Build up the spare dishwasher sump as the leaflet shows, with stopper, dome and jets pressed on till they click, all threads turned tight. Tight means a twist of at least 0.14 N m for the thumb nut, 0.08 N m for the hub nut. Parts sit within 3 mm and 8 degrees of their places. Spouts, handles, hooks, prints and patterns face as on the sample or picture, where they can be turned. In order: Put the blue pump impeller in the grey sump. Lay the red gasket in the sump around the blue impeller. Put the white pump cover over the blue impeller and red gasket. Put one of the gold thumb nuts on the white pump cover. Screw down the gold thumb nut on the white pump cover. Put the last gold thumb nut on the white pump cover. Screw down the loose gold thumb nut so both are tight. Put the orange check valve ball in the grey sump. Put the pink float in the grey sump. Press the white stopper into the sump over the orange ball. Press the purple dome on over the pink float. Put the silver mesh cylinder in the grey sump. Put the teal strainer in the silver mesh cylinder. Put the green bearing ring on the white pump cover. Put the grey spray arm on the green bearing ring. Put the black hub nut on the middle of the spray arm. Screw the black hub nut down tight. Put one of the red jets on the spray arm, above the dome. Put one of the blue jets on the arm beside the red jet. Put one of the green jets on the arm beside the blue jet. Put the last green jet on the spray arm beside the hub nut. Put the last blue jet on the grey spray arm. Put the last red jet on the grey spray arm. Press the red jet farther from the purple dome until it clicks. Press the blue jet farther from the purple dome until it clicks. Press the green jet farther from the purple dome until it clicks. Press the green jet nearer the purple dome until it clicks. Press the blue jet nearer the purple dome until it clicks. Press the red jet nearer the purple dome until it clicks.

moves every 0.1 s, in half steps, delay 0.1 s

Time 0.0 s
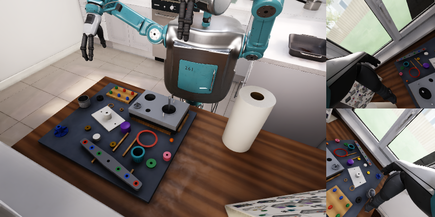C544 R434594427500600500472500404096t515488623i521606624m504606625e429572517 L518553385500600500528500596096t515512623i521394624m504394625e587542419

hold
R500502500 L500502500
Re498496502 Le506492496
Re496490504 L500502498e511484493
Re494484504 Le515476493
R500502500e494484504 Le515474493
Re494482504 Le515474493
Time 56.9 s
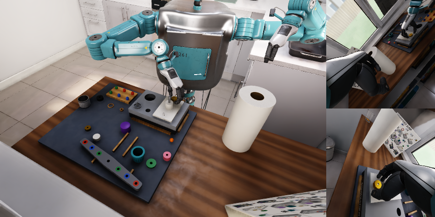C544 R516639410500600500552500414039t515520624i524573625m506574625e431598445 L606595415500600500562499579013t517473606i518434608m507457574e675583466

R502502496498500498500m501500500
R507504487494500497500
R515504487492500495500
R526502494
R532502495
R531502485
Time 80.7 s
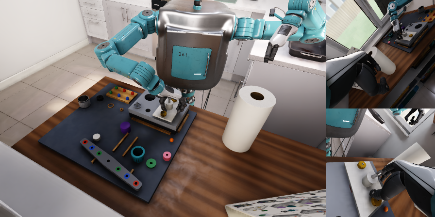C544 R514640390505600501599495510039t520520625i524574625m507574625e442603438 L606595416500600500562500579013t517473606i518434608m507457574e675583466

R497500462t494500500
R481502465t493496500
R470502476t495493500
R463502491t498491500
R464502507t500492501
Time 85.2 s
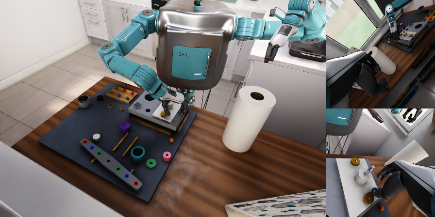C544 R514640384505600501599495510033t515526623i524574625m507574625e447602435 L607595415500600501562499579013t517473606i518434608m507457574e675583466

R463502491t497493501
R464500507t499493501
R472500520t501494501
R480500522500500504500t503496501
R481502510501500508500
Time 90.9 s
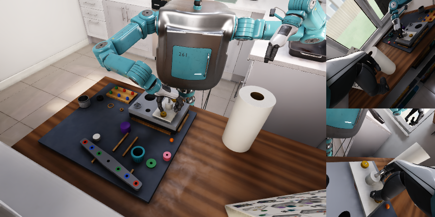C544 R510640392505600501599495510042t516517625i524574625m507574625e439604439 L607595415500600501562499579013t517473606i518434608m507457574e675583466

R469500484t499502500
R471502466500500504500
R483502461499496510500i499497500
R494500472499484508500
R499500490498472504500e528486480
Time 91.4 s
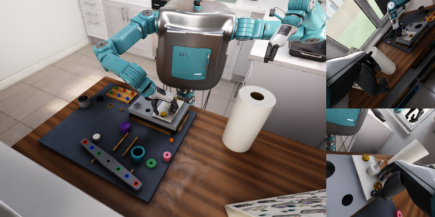C544 R504640386501600501599499515039t516520625i524574626m507574625e442602437 L606595415500600500562499579013t517473606i518434608m507457574e675583466

R502500500498466502500
R502500502500468500500i500501500
R500500500500480500500
R500500498500492500500
hold
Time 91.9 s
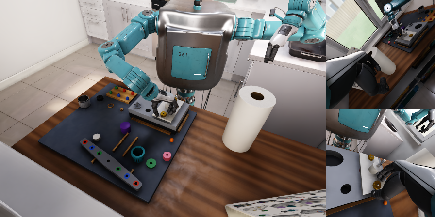C544 R504640386500600500594500535039t516520625i523574626m507574625e447601434 L606595415500600501562499579013t517473606i518434608m507457574e675583466

hold
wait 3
Rt499506500i500494500m500496501
hold
Rt500506500i500494500m500495500
Rt500506500i500494500m500494500
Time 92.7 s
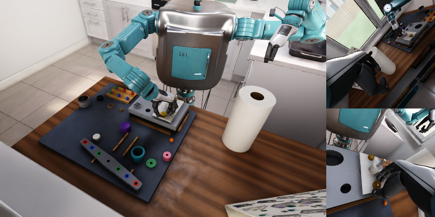C544 R504640386500600500594500535030t515525625i523569626m507570626e447601434 L606595415500600501562499579013t517473606i518434608m507457574e675583466

Rt500506500i500494500m500494500
Rt500501500i500494500m500494500
Rt500500499i500494499m500494499
Rt500504499i500498499m500499499
Rt501518495i499493497m499494497
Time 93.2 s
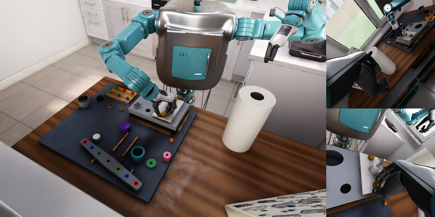C544 R504640386500600500594500535021t515526625i524562626m507563626e447601434 L607595415500600500562499579013t517473606i518434608m507457574e675583466

Rt503531489i498487495m499489494
Rt505538483i497482493m499484492
Rt505536484m499484493
R502498502500508500500i497481493
R502498502500522500500
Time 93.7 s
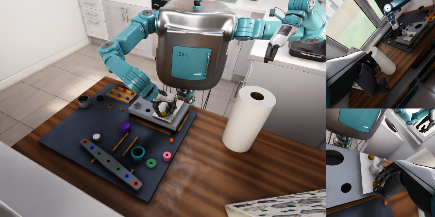C544 R504641386500600500594500533017t514530624i524562625m506562625e447601434 L606595415500600501562499579013t517473606i518434608m507457574e675583466

R502498502500532500500
R500498502500536500500
R502498502500538500500
R502498500500538500500
R502498500500536500500e471494518
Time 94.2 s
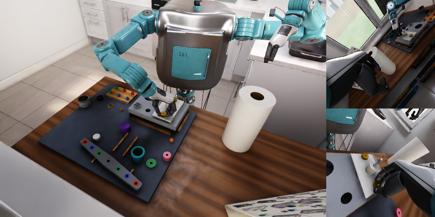C544 R504641386500600500600500506016t513530624i525561625m505562625e441602438 L606595415500600501562499579013t517473606i518434608m507457574e675583466

R502498500498536500500
R502498500498536500500t507533486i496484494m500486494
R500498500500538498500t507530488i496486495m500488495
R500498500500538498500t508531487i496485494m500487494
R502498500500536500500t507535485i496483493m500485493
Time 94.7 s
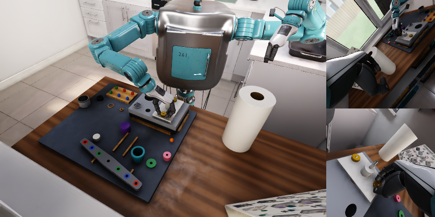C544 R504641386501600500595499469016t514530624i525561625m506562625e433601444 L606595415500600500562499579013t517473606i518434608m507457574e675583466

R502498500500536500500
R502498500500536500500t508536484i496482493
R500498498500538500500
R500498498500538500500
R500498498500536500500e494490504
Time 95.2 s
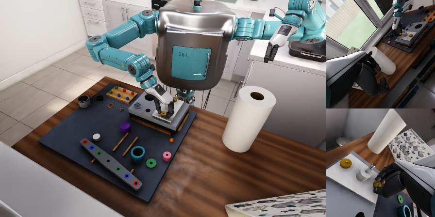C544 R504641386500600500580500440016t513530624i524561625m506562625e430600446 L606595416500600500562499579013t517473606i518434608m507457574e675583466

R500498498500536500500
R500498498500538500500
R500498498500538500500
R500498498500538500500
R500498498500538500500
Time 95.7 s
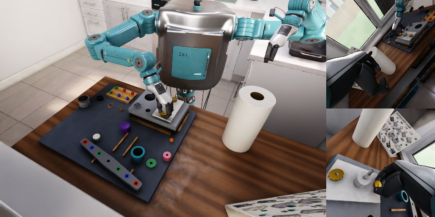C544 R504641386500600500556500417016t512530624i524561625m506562625e430599447 L606595416500600501562499579013t517473606i518434608m507457574e675583466

R500498498500538500500t511536484m499484492
R498498498500538500500e511494489
R498498498500532500500
R500498498500522502500
R500498498500516502500
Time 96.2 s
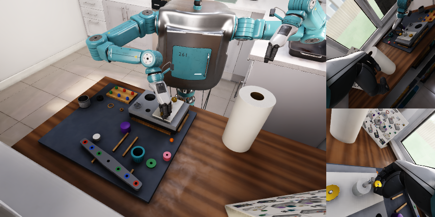C544 R504641386500600499532499405016t513530624i524561625m506562625e431599445 L606595415500600501562499579013t517473606i518434608m507457574e675583466

R498498498500514500500
R498498498500514500500
R498498498500514500500t512536483
R498498498500510500500
hold
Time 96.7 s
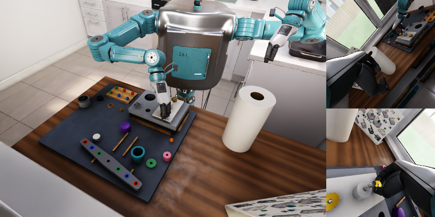C544 R504641386500600499521499402016t513530624i524561625m506562625e433599443 L606595415500600500562499579013t517473606i518434608m507457574e675583466

hold
Rt508528489i497486494m499488494
Rt503510497i499495498m500496498
Rt500499500i500501500m500501500
Rt500499500i500501500m500501500
Rt500499500i500502500m500502500
R500500500t500499500i500502500m500503500
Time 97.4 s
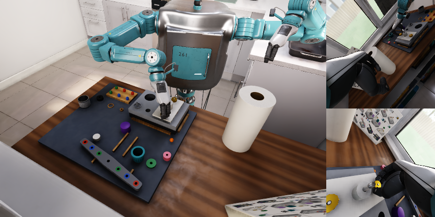C544 R504640386500600499519499402021t514527625i524563625m506563625e433599443 L606595415500600500562499579013t517473606i518434608m507457574e675583466

Rt500496499i500505500m500506500
Rt501495499i500506500
Rt501497500
Rt501500500
R500500500502498500500
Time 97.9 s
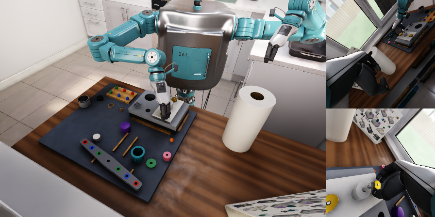C544 R504640385500600499519499402031t514523624i524569625m506569625e433599443 L606595415500600501562499579013t517473606i518434608m507457574e675583466

R500500500502486500500t501501500
R500500500500472500500
R500500500500464500500
R500500500500464500500
R500500500500464500500
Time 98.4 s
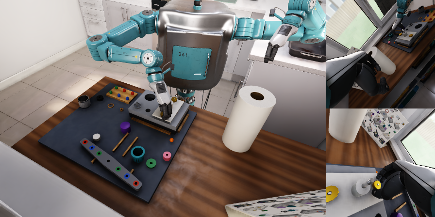C544 R504640386500600500536500407031t515524624i524570625m506570625e431599445 L606595415500600500562499579013t517473606i518434608m507457574e675583466

R500502500500464500500
R500500500500464500500e494494504
R500500500502464500500
R500500500502462500500
R500500500500462500500
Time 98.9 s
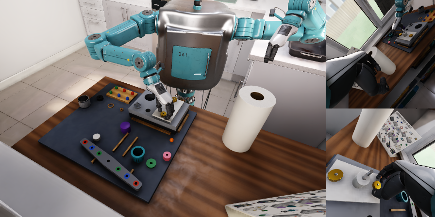C544 R504640386500600500564500423031t515524624i524570625m506570625e430598446 L606595415500600500562499579013t517473606i518434608m507457574e675583466

R500500500500464500500
R500500500500464500500
R500500500500464500500
R500500500500464500500
R500500502500464500500
